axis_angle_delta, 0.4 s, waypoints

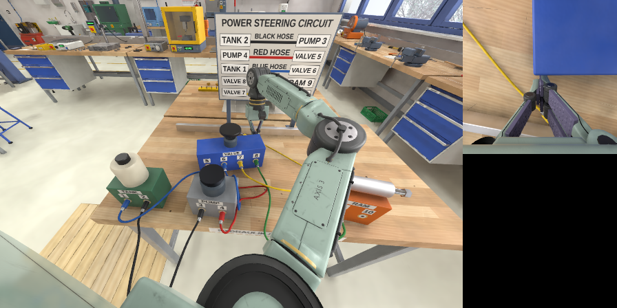R 781 138 67, -20 -11 -97, -50 87 0, 0. Base. Head 22 44. Camera 234 32 498, 67 27 -70, 38 -93 0

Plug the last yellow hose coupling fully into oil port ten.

position: -1.3 -1.2 0.3; rotation: -0.30 0.49 -0.81 3.3
